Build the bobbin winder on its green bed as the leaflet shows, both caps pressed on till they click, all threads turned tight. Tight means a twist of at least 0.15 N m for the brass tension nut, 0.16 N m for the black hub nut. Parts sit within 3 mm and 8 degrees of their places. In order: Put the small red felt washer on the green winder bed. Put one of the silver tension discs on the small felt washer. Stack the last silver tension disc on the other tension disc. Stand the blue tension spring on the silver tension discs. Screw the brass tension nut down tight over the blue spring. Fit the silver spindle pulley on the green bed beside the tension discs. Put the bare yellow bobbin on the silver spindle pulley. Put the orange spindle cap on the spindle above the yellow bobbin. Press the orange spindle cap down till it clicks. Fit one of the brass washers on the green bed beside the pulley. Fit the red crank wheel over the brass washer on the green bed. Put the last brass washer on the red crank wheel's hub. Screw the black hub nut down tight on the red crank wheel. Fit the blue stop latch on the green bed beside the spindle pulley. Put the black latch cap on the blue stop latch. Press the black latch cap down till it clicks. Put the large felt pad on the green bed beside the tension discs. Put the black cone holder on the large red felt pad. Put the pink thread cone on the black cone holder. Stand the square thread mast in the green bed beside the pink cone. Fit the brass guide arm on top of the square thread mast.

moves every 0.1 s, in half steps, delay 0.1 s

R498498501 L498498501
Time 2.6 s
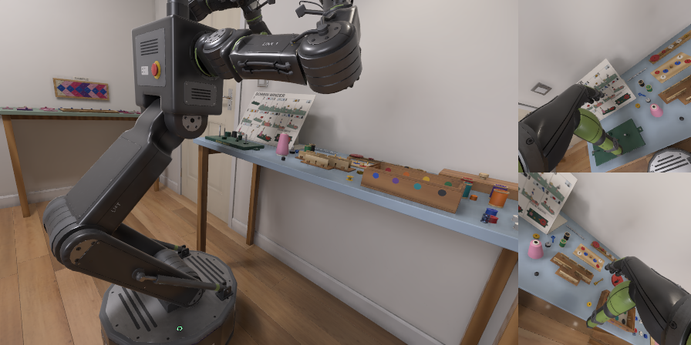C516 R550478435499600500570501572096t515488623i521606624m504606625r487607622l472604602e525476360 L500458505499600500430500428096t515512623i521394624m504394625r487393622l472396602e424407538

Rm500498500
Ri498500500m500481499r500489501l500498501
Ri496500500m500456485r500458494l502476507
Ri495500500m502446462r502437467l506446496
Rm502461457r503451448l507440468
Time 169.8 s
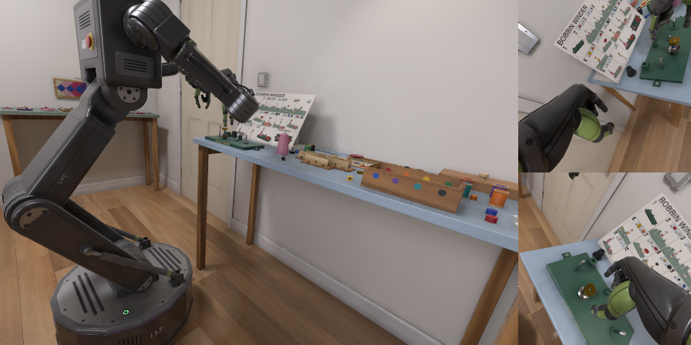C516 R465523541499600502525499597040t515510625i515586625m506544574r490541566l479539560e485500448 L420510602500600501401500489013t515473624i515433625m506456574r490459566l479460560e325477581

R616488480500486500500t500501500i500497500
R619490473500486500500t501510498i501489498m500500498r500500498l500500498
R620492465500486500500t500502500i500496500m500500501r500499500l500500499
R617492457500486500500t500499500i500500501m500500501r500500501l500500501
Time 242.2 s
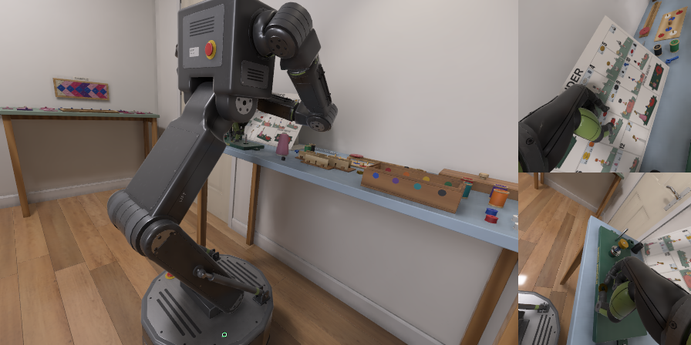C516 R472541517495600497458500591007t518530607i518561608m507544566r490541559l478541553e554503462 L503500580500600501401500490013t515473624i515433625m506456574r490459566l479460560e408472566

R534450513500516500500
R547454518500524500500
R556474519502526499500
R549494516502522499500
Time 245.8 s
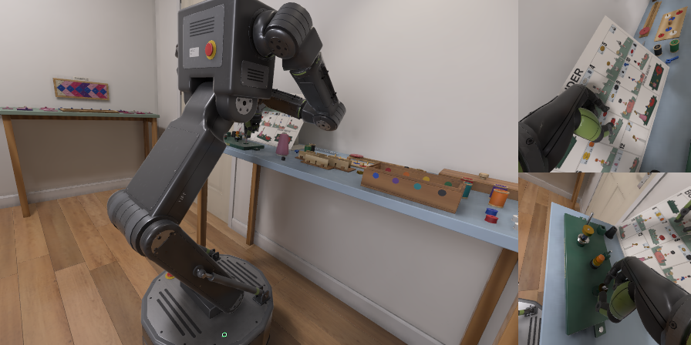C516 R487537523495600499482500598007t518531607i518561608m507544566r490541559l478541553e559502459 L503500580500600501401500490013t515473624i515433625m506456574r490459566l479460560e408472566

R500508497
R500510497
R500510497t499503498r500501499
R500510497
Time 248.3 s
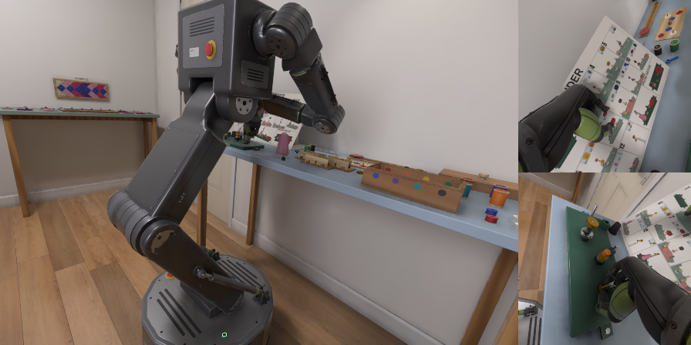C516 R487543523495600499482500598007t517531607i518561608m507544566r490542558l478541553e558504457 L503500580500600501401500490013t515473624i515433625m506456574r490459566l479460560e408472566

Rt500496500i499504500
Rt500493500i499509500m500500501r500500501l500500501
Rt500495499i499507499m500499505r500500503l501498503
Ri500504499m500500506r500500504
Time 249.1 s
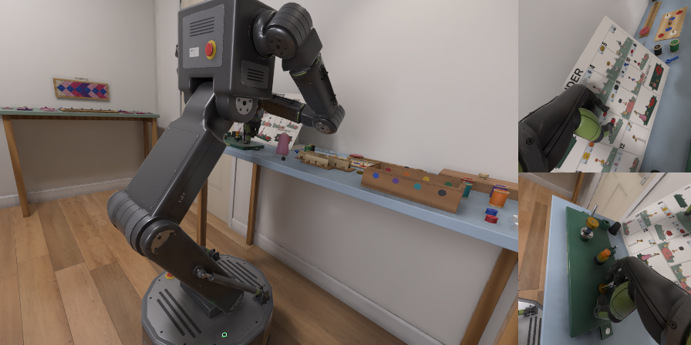C516 R487543523495600499482500598018t517524606i517570608m507544573r490542563l479539557e558504457 L503500580500600501401500490013t515473624i515433625m506456574r490459566l479460560e408472566

R500492497l500500502
R500486497m500500501r500499501
R500480497r500499501
R498478497
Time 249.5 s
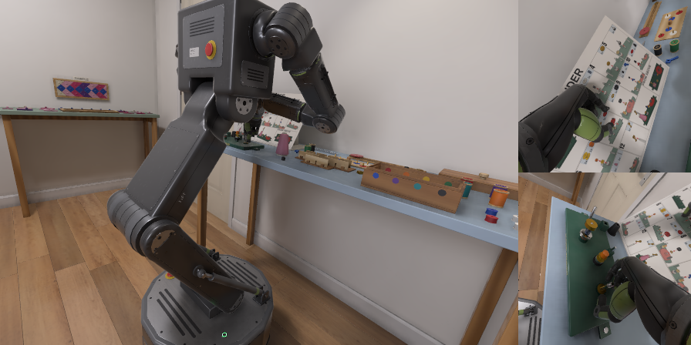C516 R487541523495600499482500598017t517524606i517569608m506544574r490541565l478539559e559504457 L503500580500600501401500490013t515473624i515433625m506456574r490459566l479460560e408472566

R499482498r500499501
R499486498
hold
R500496497
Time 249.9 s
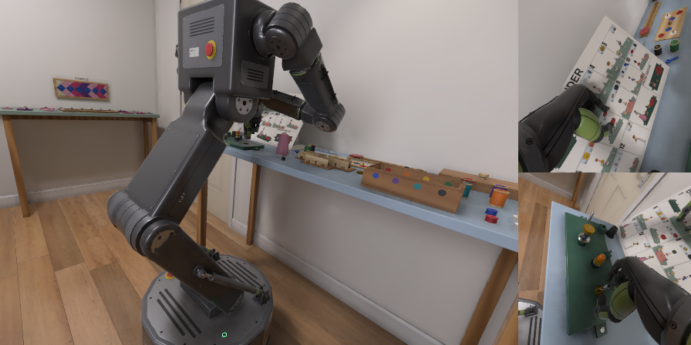C516 R487538523495600499482500598017t517524606i517569608m506544574r490540566l478539559e559502458 L503500580500600501401500490013t515473624i515433625m506456574r490459566l479460560e408472566

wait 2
Rt500500501i500501501
Rt500497506i498507509
Rt501485516i497519516
Rt501474517i498529514
Rt498471509i500524506
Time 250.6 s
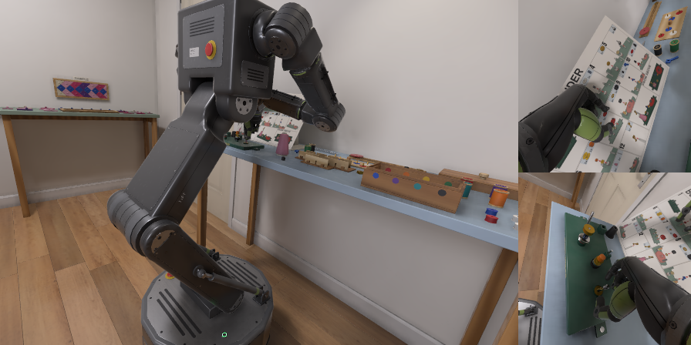C516 R487538523495600499482500598027t518519614i515579619m506544574r490540566l478539559e559502458 L503500580500600501401500490013t515473624i515433625m506456574r490459566l479460560e408472566

Rt498479501
Rt498490499i501506499
Rt499496499
hold
R500492497t500510501i500491501
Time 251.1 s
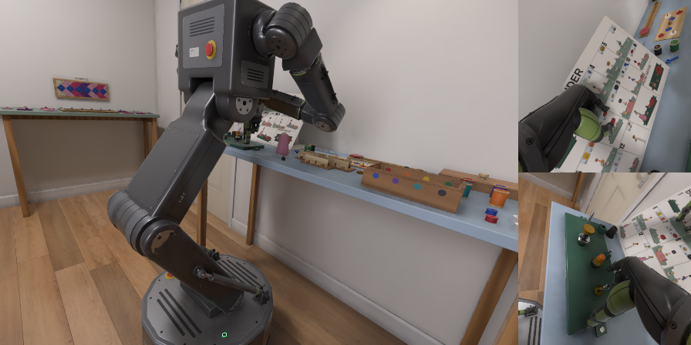C516 R487538523495600499482500598071t516488623i515605624m506544574r490540566l478539559e559502458 L503500580500600501401500490013t515473624i515433625m506456574r490459566l479460560e408472566

R499478498t500512501i500488501
R500460500t500513500i500487500
R502440499500502500500t499512500i499488500
R513428491500504500500t499513500i499487500
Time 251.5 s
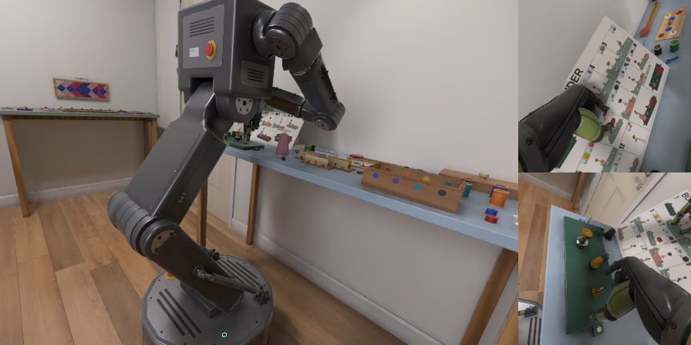C516 R487534523495600499482500598052t516500624i516592625m506544574r490540566l478539559e559501460 L503500580500600501401500490013t515473624i515433625m506456574r490459566l479460560e408472566

R542426472500508500500t500514500i500487500e534466495
R573438457500512500500t500512500i500488500e556468464
R595462444500514500500t500510500i500495500e567478432
R606486435500514500500t500503500i500495500e568484403
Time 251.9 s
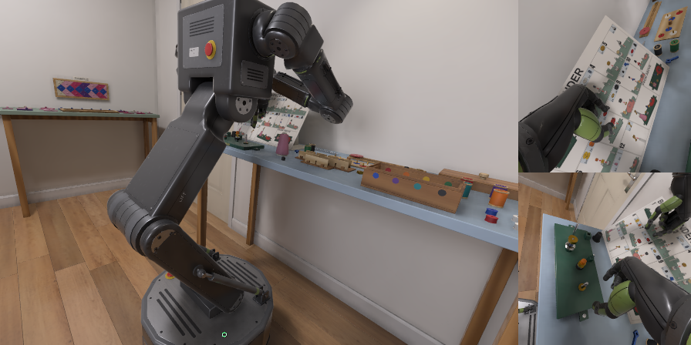C516 R496519518495600500487500599028t515517624i515576625m506544574r490540566l478539559e566494458 L503500580500600500401500490013t515473624i515433625m506456574r490459566l479460560e408472566

R609500433500516500500t500502500
R608506434499516498500t500499500i500498500
R608508434499516498500t501505499i501494499m500500498r500500498l501501499
R608508434499516498500t500501500i500499500m499500500r500500501l501500500
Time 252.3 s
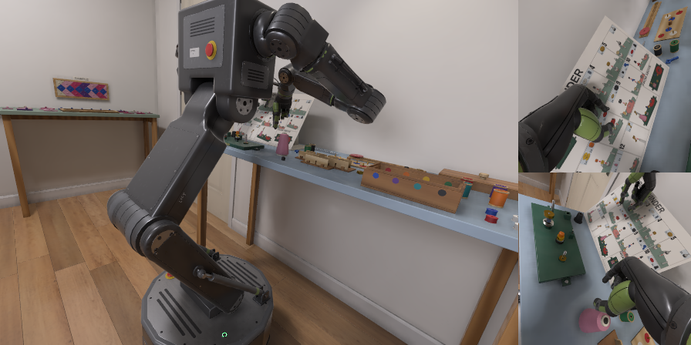C516 R520518505496600501499499600022t515521624i515571625m506544574r490540566l478539559e580491433 L503499580500600501401500490013t515473624i515433625m506456574r490459566l479460560e408472566

R608508434499516498500t500505499i500495499m500500499r500500499l500500499
R609508436500518500500t500500501i500502500m500500501r500500501l500500501
R611508435500518500500e495436370
R609508433499518498500e486430379
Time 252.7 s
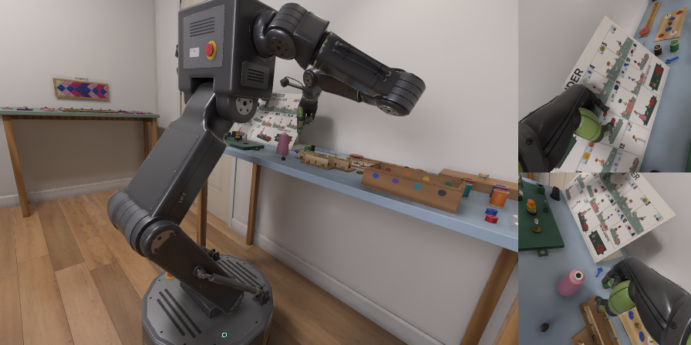C516 R544520491496600501512500599016t515524624i515568625m506544573r490540565l479539559e585482403 L503500580500600501401500490013t515473624i515433625m506456574r490459566l479460560e408472566

R608506434499518498500
R608508434500518500500
R608508434502518499500
R608508434499518498500
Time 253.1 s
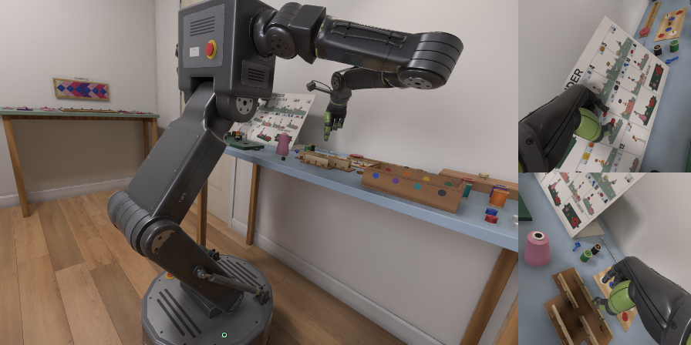C516 R568522478496600501525500597019t515523625i516570625m506544574r490540566l479539560e580468379 L503500580500600501401500490013t515473624i515433625m506456574r490459566l479460560e408472566

R608506434499518498500
R608506434499518498500
R608508434499518498500
R606508435500516497500
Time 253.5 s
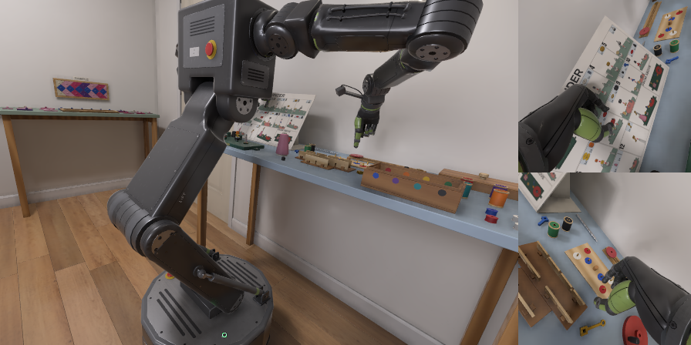C516 R592524464497600501538500592019t515523625i516570625m506544574r490540566l479539560e574457367 L503500580500600501401500490013t515473624i515433625m506456574r490459566l479460560e408472566

R606508435499516498500
R603508438499516498500
R594510442499514498500
R580514450499510498500
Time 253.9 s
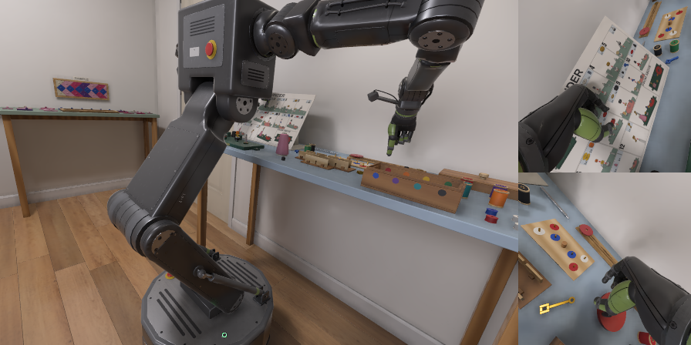C516 R616527451498600501549500587019t515523625i516570625m506544574r490540566l479539560e572454365 L503499579500600501401500490013t515473624i515433625m506456574r490459566l479460560e408472566

R565520460499508498500
R548524470499506498500
R528526480500504500500
R511524492502504499500
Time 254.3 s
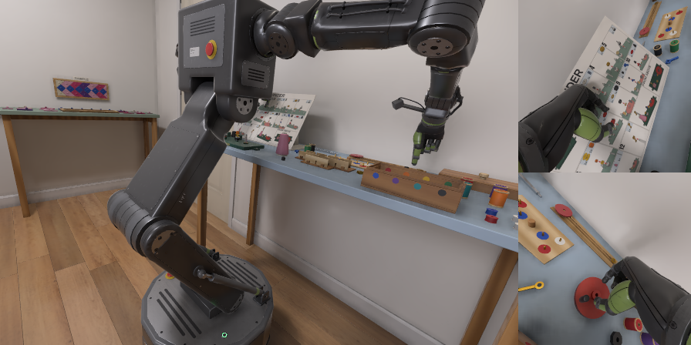C516 R631531442498600501555500584019t515523625i516570625m506544574r490540566l479539560e574457367 L503499579500600501401500490013t515473624i515433625m506456574r490459566l479460560e408472566

R503512498
R497504500499500498500
hold
hold
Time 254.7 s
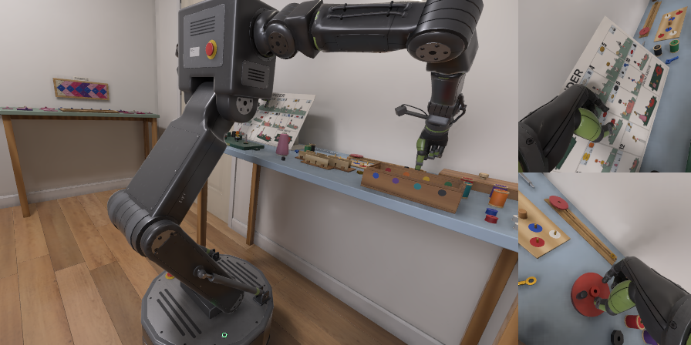C516 R633535441498600501556500583019t515523625i516570625m506544574r490540566l479539560e574458368 L503499579500600501401500490013t515473624i515433625m506456574r490459566l479460560e408472566

hold
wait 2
R497496502
hold
hold
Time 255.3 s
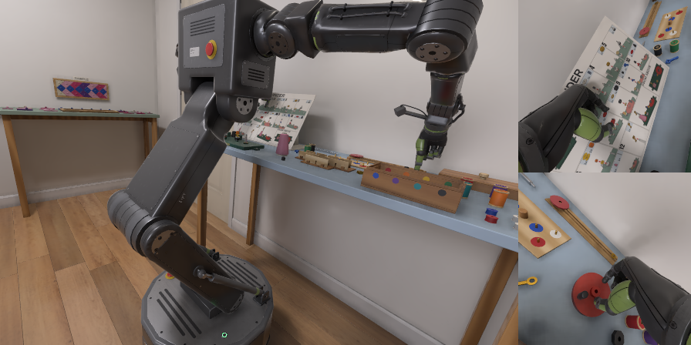C516 R633535441498600501556500583019t515523625i516570625m506544574r490540566l479539560e574458368 L503499579500600501401500490013t515473624i515433625m506456574r490459566l479460560e408472566

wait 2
R497502500
R497506500
R497508500
R497508500
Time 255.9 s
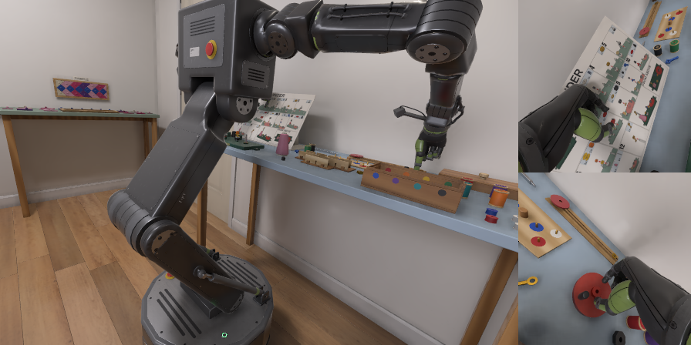C516 R633536441498600501556500583019t515523625i516570625m506544574r490540566l479539560e574459368 L503499579500600501401500490013t515473624i515433625m506456574r490459566l479460560e408472566

R497508500
R499506498
R499506498
R497506500
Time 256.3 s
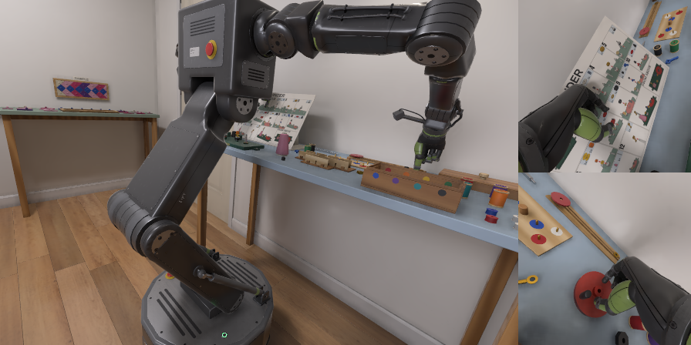C516 R633539441498600501556500583019t515523625i516570625m506544574r490540566l479539560e575460368 L503499579500600501401500490013t515473624i515433625m506456574r490459566l479460560e408472566

R497508500
R499506498
R499504498
R497502500
